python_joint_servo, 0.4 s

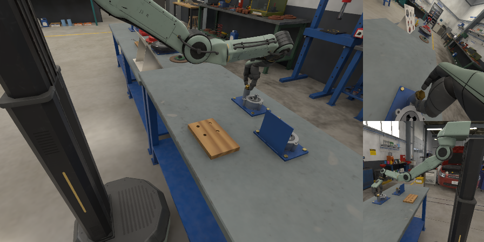R joints 10 49 47 37 -94 -84, 752 8 99, 0 0 -100, 21 98 0, 19, tips 19 30 148, 20 83 150, 8 52 89, -14 48 79. Torso joints 731. Base. Camera 112 -688 518, 30 75 -60, 93 -36 1
arm.servo_j([0.172, 0.858, 0.824, 0.645, -1.638, -1.472])
arm.gripper.move(0.019)
arm.move_thumb(0.019, 0.030, 0.148)
arm.move_index(0.020, 0.083, 0.150)
arm.move_middle(0.008, 0.052, 0.089)
arm.move_ring(-0.014, 0.048, 0.079)
torso.move(0.731)
base.move(0.000, 0.000, 0.000)

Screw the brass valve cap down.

arm.servo_j([0.173, 0.839, 0.861, 0.644, -1.634, -1.436])
arm.gripper.move(0.010)
arm.move_thumb(0.019, 0.037, 0.148)
arm.move_index(0.021, 0.075, 0.150)
arm.move_middle(0.008, 0.053, 0.089)
arm.move_ring(-0.014, 0.048, 0.080)
